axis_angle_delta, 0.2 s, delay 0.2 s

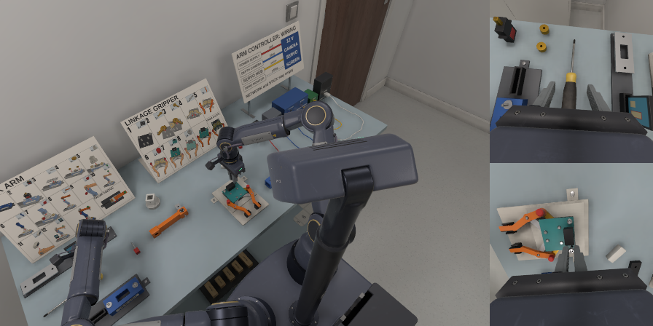R 495 -162 70, -1 0 -100, 100 0 -1, 10. L 528 473 57, 0 57 -82, 100 0 0, 62. Base. Camera -112 228 1007, 52 -39 -76, -66 -75 -6

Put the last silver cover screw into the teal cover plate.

right position: 0.1 -0.9 -1.4; rotation: -0.09 0.12 0.99 0.4; gripper: 0.0
left position: 0.0 0.0 0.0
